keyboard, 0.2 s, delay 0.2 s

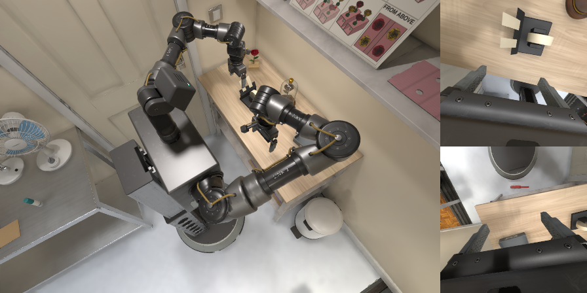R 101 841 466, 0 100 0, -52 0 86, 110. L 5 937 913, 0 100 0, 52 0 -86, 110. Base. Camera 1139, -9 88 46, 100 10 0

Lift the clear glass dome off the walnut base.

R> d5 f3 w11 i2 e3 j3 x44 L> d9 f1 s2 e2 l3 x38
